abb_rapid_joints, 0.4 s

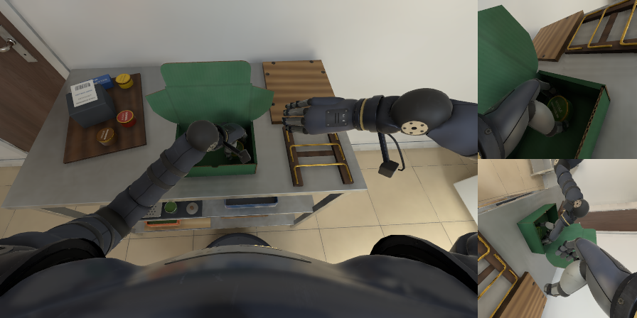R joints 53 78 -63 139 75 -36 -51, 426 -171 193, 66 9 -74, -13 99 0, 68, tips 15 5 124, 21 88 125, 4 88 125, -12 89 122, -28 91 109. L joints 20 17 -45 115 16 -81 19, 447 8 25, 0 0 -100, -83 55 0, 49, tips 15 -14 124, 24 -78 125, 6 -78 125, -10 -43 56, -22 -41 51. Torso joints 797. Base. Head -1 62. Camera 114 -1 589, 46 0 -89, -1 -100 0
T_ROB_R: MoveAbsJ [53.5,78.1,-62.8,138.6,74.9,-36.1,-51.4], vmax, fine, tool0;
T_ROB_R: g_MoveTo 67.8;
T_ROB_R: Set_thumb [15.1,5.3,124.5];
T_ROB_R: Set_index [21.0,88.0,125.4];
T_ROB_R: Set_middle [4.1,88.3,125.4];
T_ROB_R: Set_ring [-12.4,88.9,121.7];
T_ROB_R: Set_little [-27.8,90.7,108.7];
T_ROB_L: MoveAbsJ [19.9,16.7,-44.8,115.5,16.0,-80.5,19.1], vmax, fine, tool0;
T_ROB_L: g_MoveTo 48.8;
T_ROB_L: Set_thumb [15.0,-13.8,124.4];
T_ROB_L: Set_index [23.9,-77.7,125.3];
T_ROB_L: Set_middle [5.7,-77.5,125.1];
T_ROB_L: Set_ring [-10.1,-42.9,56.0];
T_ROB_L: Set_little [-21.7,-41.3,51.1];
Set_torso [797.4];
Set_base [0.0,0.0,0.0];
Set_head [-0.6,62.4];

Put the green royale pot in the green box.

T_ROB_R: g_MoveTo 68.2;
T_ROB_R: Set_thumb [15.1,5.7,124.5];
T_ROB_R: Set_index [21.0,88.2,125.4];
T_ROB_R: Set_middle [4.0,89.0,125.3];
T_ROB_R: Set_ring [-12.5,89.5,121.7];
T_ROB_R: Set_little [-27.5,90.2,108.4];
T_ROB_L: g_MoveTo 66.2;
T_ROB_L: Set_thumb [15.0,-4.0,124.4];
T_ROB_L: Set_index [24.0,-88.1,125.3];
T_ROB_L: Set_middle [5.7,-88.0,125.2];
T_ROB_L: Set_ring [-10.1,-40.9,59.0];
T_ROB_L: Set_little [-21.7,-41.3,54.1];
